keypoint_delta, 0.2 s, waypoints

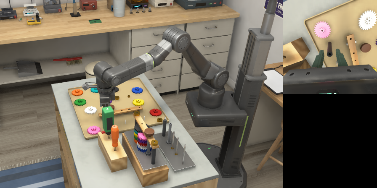R -138 988 1350, 0 100 0, -10 0 100, 34. Base. Camera 1084, 2 55 84, 100 -3 0

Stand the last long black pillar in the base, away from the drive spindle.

R500513500500500500500500500 B500500500
